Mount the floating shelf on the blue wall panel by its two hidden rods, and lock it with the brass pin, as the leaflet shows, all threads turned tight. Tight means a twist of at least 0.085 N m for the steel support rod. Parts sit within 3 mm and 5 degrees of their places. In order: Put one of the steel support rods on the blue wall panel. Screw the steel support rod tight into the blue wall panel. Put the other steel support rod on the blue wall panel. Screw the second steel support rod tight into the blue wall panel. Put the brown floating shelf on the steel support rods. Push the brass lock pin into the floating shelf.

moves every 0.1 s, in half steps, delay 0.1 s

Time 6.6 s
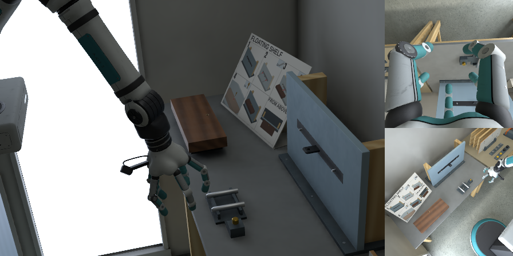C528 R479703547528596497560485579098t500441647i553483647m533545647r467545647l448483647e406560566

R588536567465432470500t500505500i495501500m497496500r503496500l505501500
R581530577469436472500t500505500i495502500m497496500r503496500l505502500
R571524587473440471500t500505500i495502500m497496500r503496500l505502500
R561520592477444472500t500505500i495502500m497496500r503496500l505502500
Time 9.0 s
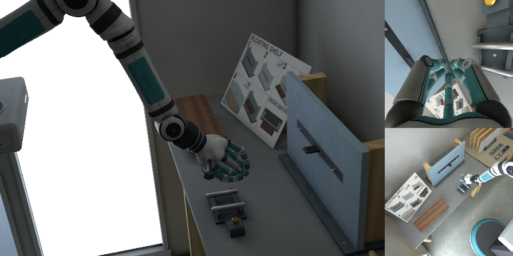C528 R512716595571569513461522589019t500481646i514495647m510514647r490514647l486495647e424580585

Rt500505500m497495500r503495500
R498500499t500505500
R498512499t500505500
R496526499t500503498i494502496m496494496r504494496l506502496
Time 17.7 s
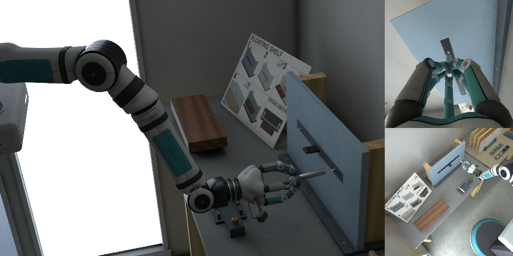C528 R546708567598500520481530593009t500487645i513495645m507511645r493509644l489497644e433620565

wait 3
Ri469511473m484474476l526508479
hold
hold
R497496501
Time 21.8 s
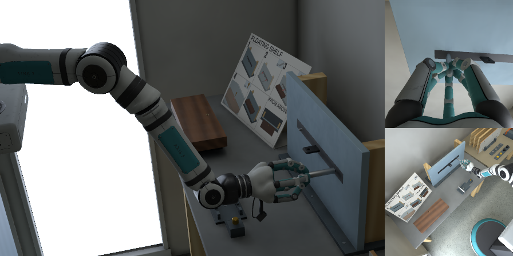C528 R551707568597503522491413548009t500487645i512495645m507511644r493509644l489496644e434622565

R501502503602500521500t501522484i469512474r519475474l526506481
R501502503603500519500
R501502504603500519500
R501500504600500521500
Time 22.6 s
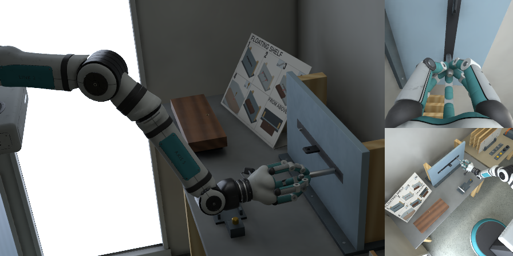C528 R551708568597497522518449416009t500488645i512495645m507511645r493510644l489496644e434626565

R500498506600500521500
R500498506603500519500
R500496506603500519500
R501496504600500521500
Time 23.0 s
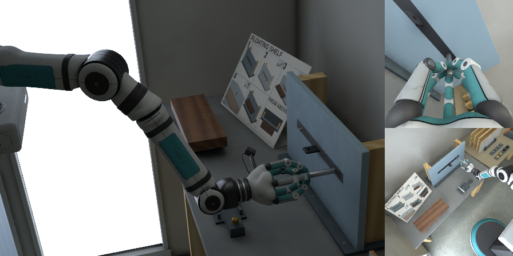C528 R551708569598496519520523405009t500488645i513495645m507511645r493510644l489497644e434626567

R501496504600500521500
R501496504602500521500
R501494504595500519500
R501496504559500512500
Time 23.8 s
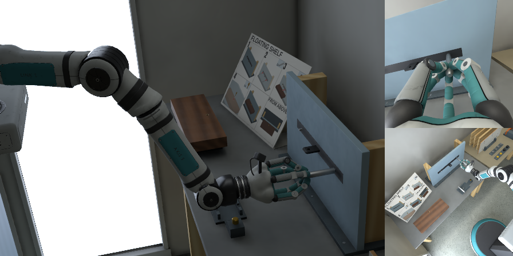C528 R551707569599497516509592463009t500488645i513495645m507511645r493510644l489496644e434624568

R501496503497498501500t500506497i491504495m495492495r506493495l507502496
R501496503492498500500t500499500i499500500m500500501r500500501l500500501
R501496503480500496500i501500500m500501500r500501500l499500500
R503498503446500492500t500499499m500500499r500500499
R505498504414500486500i500500499m501500499r500500499l500500499
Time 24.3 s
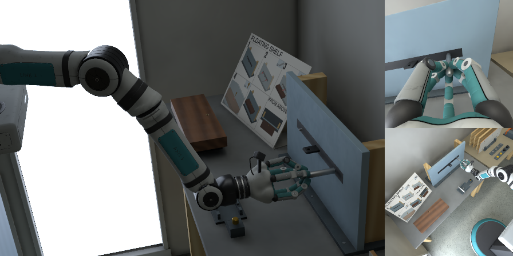C528 R551707569599498516510587452014t500486645i515495646m508514646r492511645l488496645e434624568

R504496501398500483500t500497500i501499499m502501499r499502499l497499499
R502496501397498483500t500493501i506498499m505504500r496506500l492497500
R500496500397498483500t500493502i508497500m506505501r495508501l491497502
R501498498397498483500t500494501i506498501r494509502
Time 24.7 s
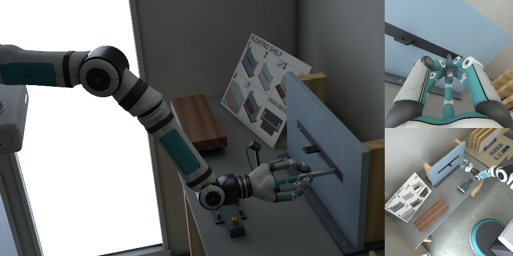C528 R553707569598499518518529406022t500481645i518494645m511516645r489514644l483495644e434624567

R501498498397498483500t500497501m502502501r497504502l496499502
R501498498397498481500i501500501r499501501
R500498500397498481500
R498500499397500481500t500499500
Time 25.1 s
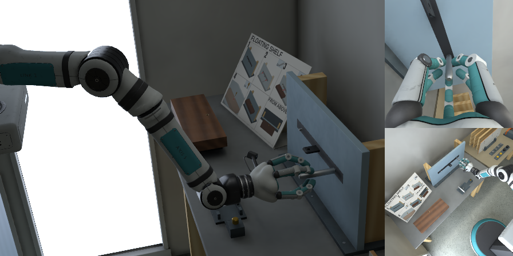C528 R553707569598500520517452414032t500477646i523492646m514519646r485520646l478493646e434624567

R498498499398500479500
R498498499398500479500
R498498499398500479500
R497498501398500479500
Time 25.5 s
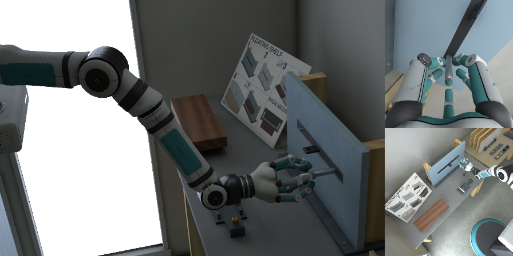C528 R554708569598500520506404472032t500476646i523492646m514519646r486520646l478493646e434624567

R497496501398500479500
R498496499398500479500
R498498499398500479500
R496498499398500479500
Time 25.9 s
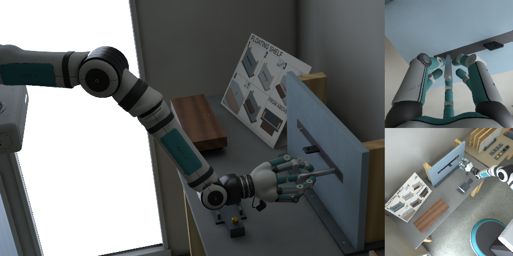C528 R554707569598500520490412547032t500476646i523492646m514519646r486520646l478493646e434624567

R498498499398500479500
R498496499398500479500
R497498501397500481500
R498496499398500479500
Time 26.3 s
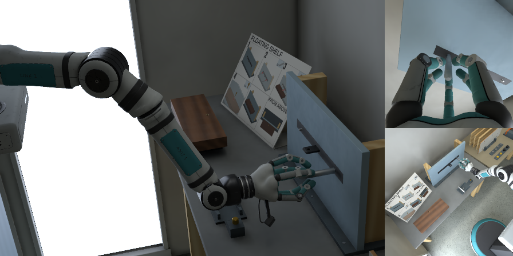C528 R553707569598500520481472594032t500476646i523492646m514519646r486520646l478493646e434624567

R498498499398500479500
R496498499398500479500
R497498501398500479500
R498498499396500478500
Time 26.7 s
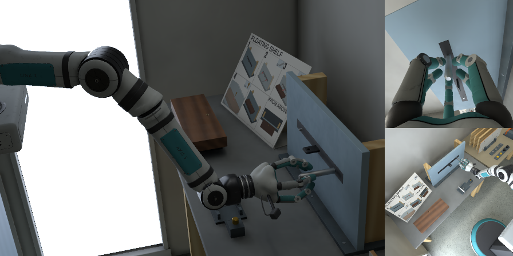C528 R553707569598500520483549586032t500476646i523492646m514519646r486520646l478493646e434624567

R498498499398500479500
R498498499429500484500
R497498501471500493500
hold
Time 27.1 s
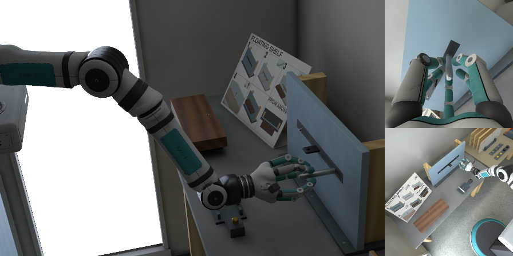C528 R553708569598500520492590542032t500476646i523492646m514519646r486520646l478493646e434624567

R498496499500500500500
hold
Rt500504500i496502500m498497500r502497500l503501500
Rt500507500i493503500m496495500r504494500l507502500
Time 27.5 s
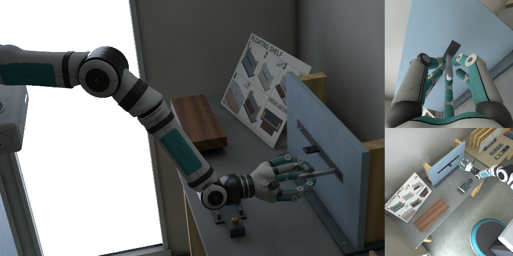C528 R553707569598500520492591541032t500476646i523492646m514519646r486520646l478493646e434624567

R498498499504500501500t500510500i490503500m494492500r506492500l510503500
R498498499506500502500t500507500i494502500m496495500l506502500
R498498499512500502500t500508496i488504494m493490494r507490494l511504494
R496498501522500505500t500516490i477507484m486481485r514481485l522507485
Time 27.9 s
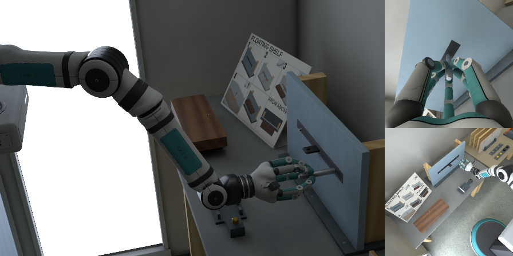C528 R554707569598500520491589544015t500485647i515495647m509512647r491512647l486496647e434624567

R496498501550500509500t500522484i469510474m482475476r518475476l530509475
R494498500581500517500t500522484m482476476
R494498500598500520500i469510474m481476476r517476477l529509476
R494500500602500521500
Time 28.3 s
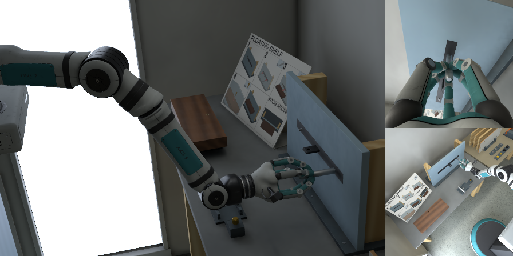C528 R554707569598500520484560578009t500487645i513496645m508510644r493510644l489497645e434624567

R494500500602500521500
R494500500602500521500r517477477
R494500500602500521500
R494500500602500521500
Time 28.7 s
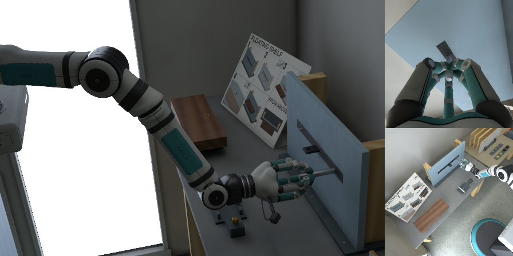C528 R554707569598500520481487597009t500487645i513496645m508510644r493510644l489497645e434624567

R494500500604500522500
R493500502604500522500
R493500502602500521500
R491500501602500521500
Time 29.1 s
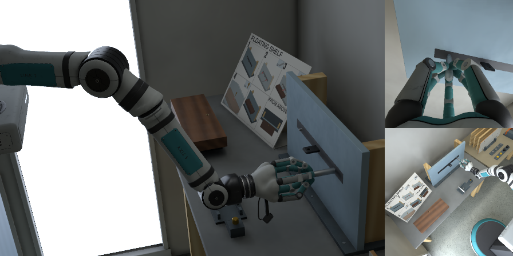C528 R554707569598500519488421560009t500487645i513496645m508510644r493510644l489497645e434624567

R491500501602500521500l529508477
R491500501602500521500
R491500501605500520500
R491498501605500520500
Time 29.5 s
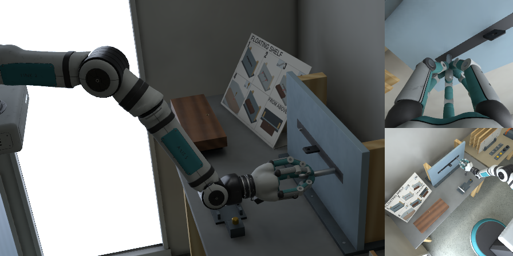C528 R554707569598500519503401488009t500487645i513496645m508510644r493510644l489496645e434624567

R491498501602500521500
R491498501602500521500
R491498501603500519500
R491498501603500519500
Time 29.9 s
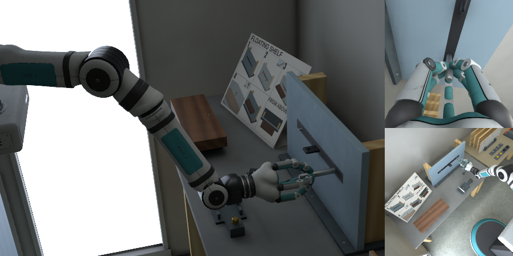C528 R554707569598500519515439423009t500487645i513496645m508510644r493510644l489497645e434624567

R491498501602498521500
R491498501602498521500
R491498501605500520500
R491498501605502520500
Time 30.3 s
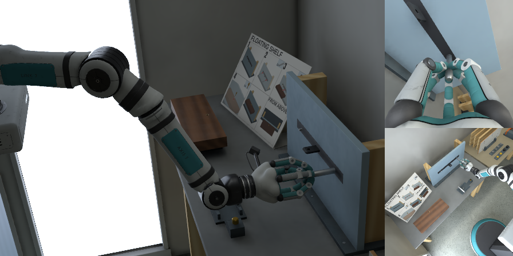C528 R554708569598500520520512403009t500487645i513496645m508510645r493510644l489497645e434624567

R491498501602500521500i469508475l529507477
R491498501602500521500
R492498500602500521500
R492498500583500515500
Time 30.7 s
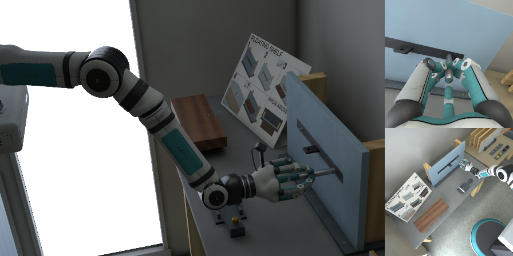C528 R554708569598500519512579439009t500487645i513496645m508510645r493510644l489496645e434624567

R492498500544500507500
R492498500514500502500
hold
hold
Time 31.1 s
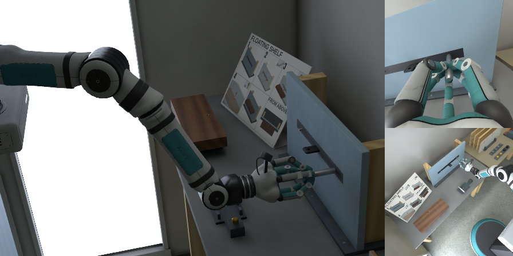C528 R554707569598500520507593464009t500487645i513496645m508510645r493510644l489496645e434624567

Rt500512493i481505488m488486489r511487489l517504489
R492498500498500499500t500501499i498501499m499498499r501499499l502500499
R492498500492500500500t500499500i501500500m500501500r499500500l499500500
R494498500480500496500r500500499
R494498500449500490500t500500499i500500499m500500499r500500499l500500499
R496498501415500482500t500499499i500499499m500500499r500500499l500500499
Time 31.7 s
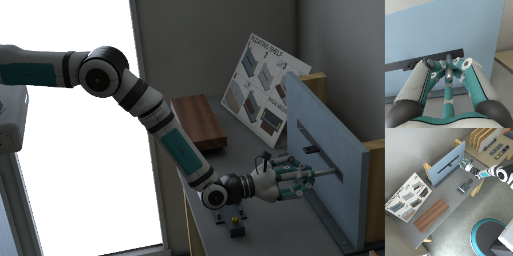C528 R554708569598500519509588453014t500485645i515496646m509512646r491511645l487496645e434624567

R498496499402498480500t500496500i503498499m502502499r498503500l496499500
R498498499400500479500t500492501i507497500m505506500r495507501l492497501
R498496499398500479500i508497501m505507501
R497498501398500479500t500495501i505498501m503505501l494498501
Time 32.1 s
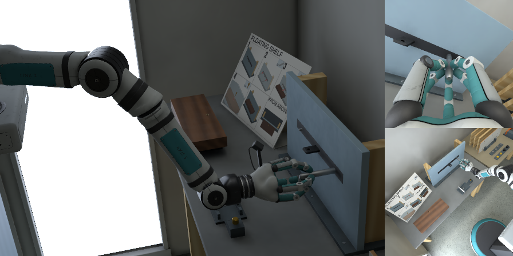C528 R553708569598500519518532407024t500479645i519494645m512516645r488515645l482494645e434624567

R498498499400500479500m501502501r499503501
R498498499400500479500r499502501
R498496499398500479500
R496498499397500481500
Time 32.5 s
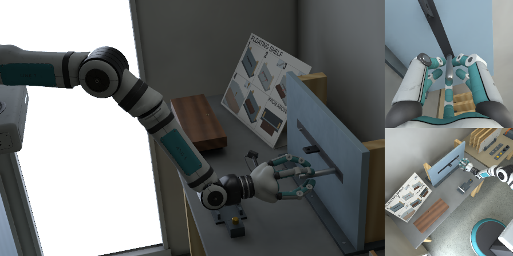C528 R554707569598500520517456412032t500476646i523492646m514519646r486519646l478493646e434624567

R496498499399500481500
R498496499400500479500
R497498501400500479500
R497498501400500479500
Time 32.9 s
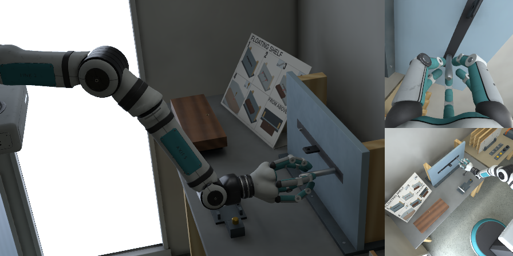C528 R553707569598500519506406467032t500476646i523492646m514519646r486519646l478493646e434624567

R498498499400500479500
R498498499398500479500
R498498499397500481500
R498496499399500481500
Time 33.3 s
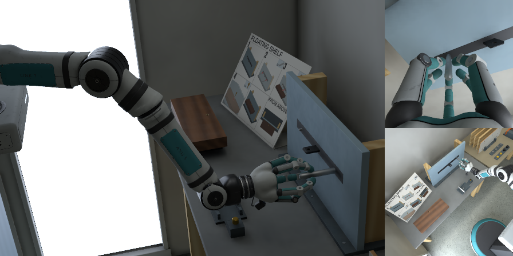C528 R553708569598500520491410542032t500476646i523492646m514519646r486519646l478493646e434624567

R498496499400500479500
R497498501400500479500
R497498501398500479500
R498498499398500479500
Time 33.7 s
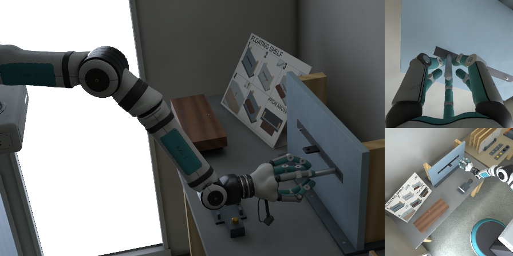C528 R553707569598500519482465592032t500476646i523492646m514519646r486519646l478493646e434624567

R498498499400500479500
R498498499400500479500
R498498499400500479500
R496498499400500479500
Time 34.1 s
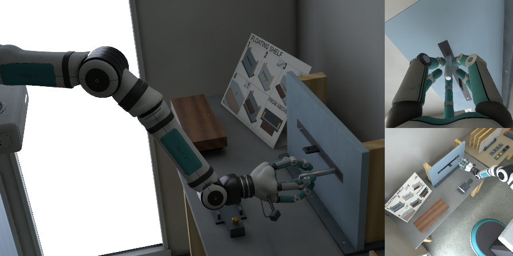C528 R554708569598500520482541589032t500476646i523492646m514519646r486519646l478493646e434624567

R496496499398500479500
R498496499405500481500
R497498501441500488500
R497498501
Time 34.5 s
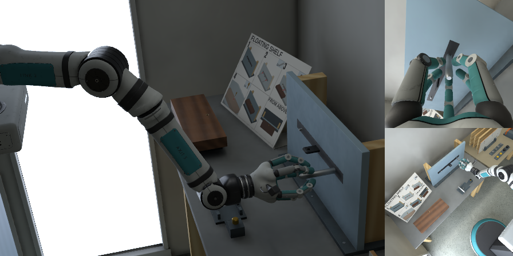C528 R553707569598500519492591541032t500476646i523492646m514519646r486519646l478493646e434624567

hold
R498498499500500500500
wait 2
R498498499502500501500t500501500i499501500r501499500l501500500
Rt500504500i496502500m497497500r503496500l504501500
R498496499504500501500t500508500i493503500m495494500r505493500l507502500
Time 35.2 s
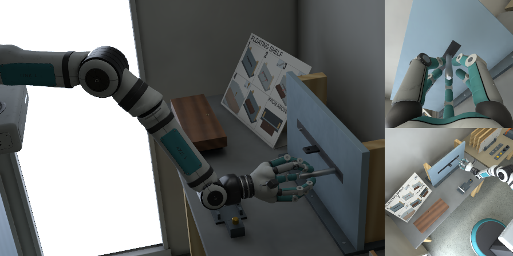C528 R553708569598500519492592538031t500477646i522493646m514519646r486519646l478493646e434624567

R498496499508500500500t500510500i490503500m494491500r506491500l510503500
R498498499516500503500t500504500i497501499m498497499r502497499l503501499
R497498501527500506500t500510495i485505492m491488492r509487491l514505492
R497498501557500511500t500499500i499500500m499499500r502498500l502501500
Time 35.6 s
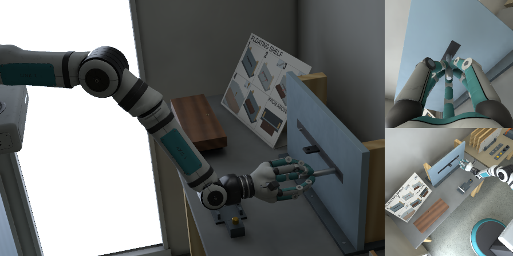C528 R554707569598500519491588546015t500485646i515495646m509512646r491512646l486495646e434624567

R496498501587500516500t500502499i498501499m499499500r501499500l501500500
R496498499598500520500t500511494i485505491m492489492r508488492l513504492
R498498499600500521500t500521486i473510479m484478480r516478479l526508480
R498498499602500521500t500524483i469511474m481475475r518474474l530509475
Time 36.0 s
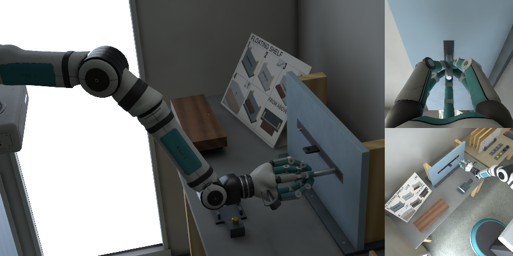C528 R554707569598500520482542589011t500486646i513495645m508511645r493510645l488496645e434624567

R496500501602500521500i470510475l529509476
R496500501602500521500
R496500501602500521500
R496500501602500521500t500522485
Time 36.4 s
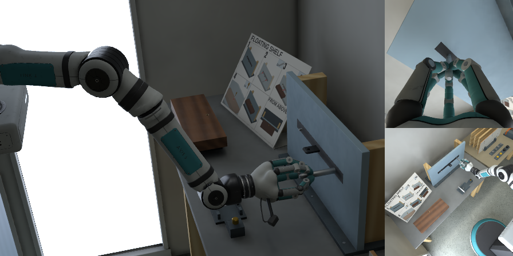C528 R554707569598500520481466592009t500487645i513496645m507510644r493510645l488496644e434624567

R496500501602500521500
R494500500602500521500
R494500500600500521500
R495500503600500521500
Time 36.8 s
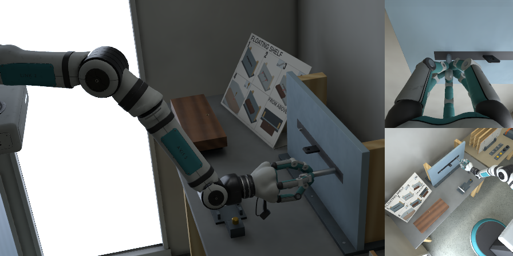C528 R554707569598500520492409541009t500487645i513496645m507510644r493510645l488496644e434624567

R493500502602500521500
R493500502602500521500
R493500502602500521500
R493500502603500519500
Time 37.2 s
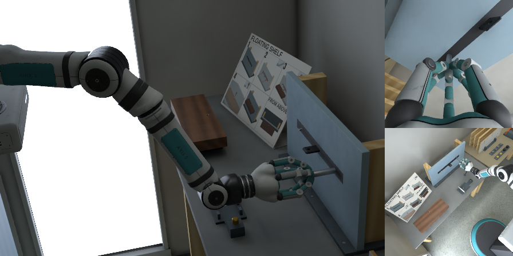C528 R554707569598500519507406467009t500487645i513496645m507510644r493510645l488496644e434624567

R493498502601500519500
R493498502600500521500
R493498502602500521500
R493498502602500521500
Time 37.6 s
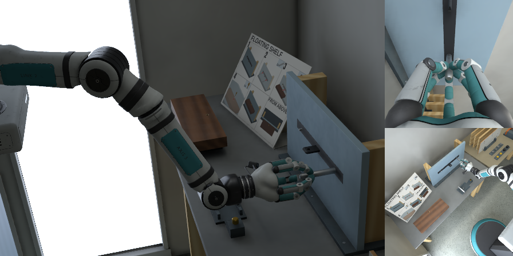C528 R554707569598500519518457412009t500487645i513496645m507510644r493510645l488496644e434624567

R493498502603500519500r517474475l529507477
R493498502603500519500
R493498502601500519500
R493498502600500521500
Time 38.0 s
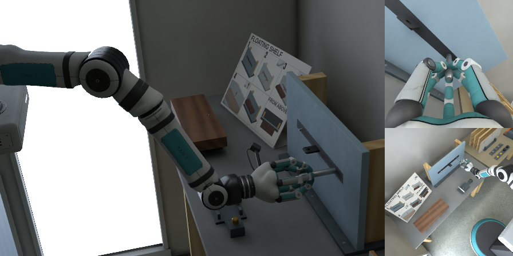C528 R554708569598500519518533408009t500487645i513496645m507510644r493510645l488496644e434624567

R493496502602500521500
R493496502600500521500
R494498500571500514500
R494498500530500505500
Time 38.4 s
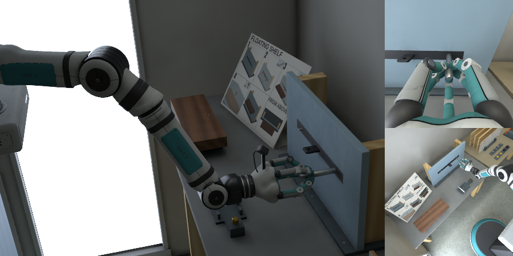C528 R554708569598501519509589454009t500487645i513496645m507510644r493510645l489496644e434624567

R494498500506500500500
hold
Rt500520486i473508478m484478479r515476478l526507479
Rt500509495i487504492m492489492r507488492l513504492
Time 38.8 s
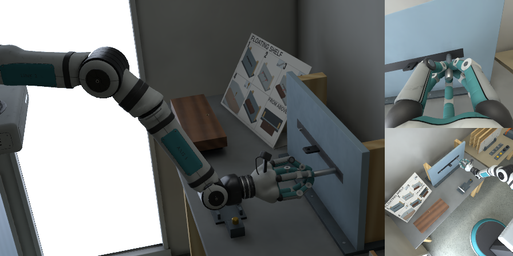C528 R554708569598500519508592461010t500487645i513496645m508510644r493510645l488496644e434624567

Rt500499500i499500500m499500500r501500500l501500500
R494496500492500500500i501500500m500501500r500501500l499500500
R496496501484500497500
R496498501457500491500t500500499i500500499m500500499r500500499l500500499
R496498501423500485500t500498499i501499499m501500499r499501499l499500499
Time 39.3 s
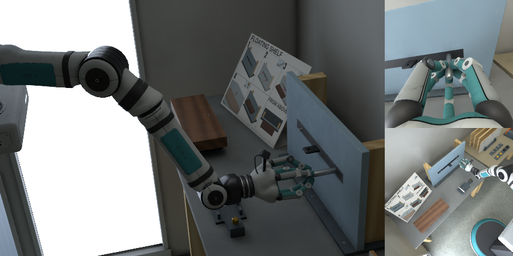C528 R554708569598500519510584447014t500485645i516496646m509513645r492512646l486495645e434624567

R497496501403498481500t500494500i505498500m504504500r496505500l494498500
R498496499398498479500t500492501i507497500m505506500r495506501l492498501
R498498499396500478500i506497501m505507501r496506501l493498502
R498498499396500478500t500497501i503498501m503504501r497504501
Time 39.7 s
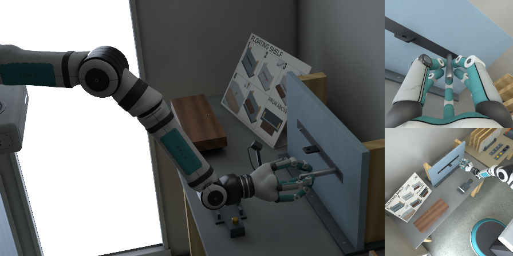C528 R553708569598500520519523405028t500477646i521493645m513518645r488517646l480494645e434624567

R498498499398500479500l498499501
R498498499398500479500m500500501l498499501
R498498499398500479500
R498496499396500478500
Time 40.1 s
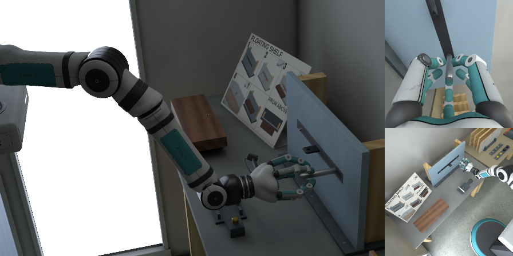C528 R553708569598500520517447417032t500477646i522492646m514520647r486519646l478493647e434624567

R498496499395500480500
R498496499397500481500
R497498501398500479500
R496498501398500479500
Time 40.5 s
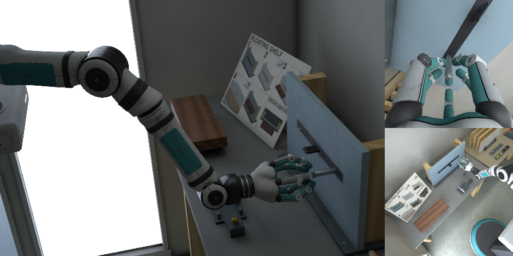C528 R553707569598500520504402479032t500477646i522492646m514519647r486519646l477493647e434624567

R498498499398500479500
R498496499398500479500
R498498499395500480500
R498498499395500480500
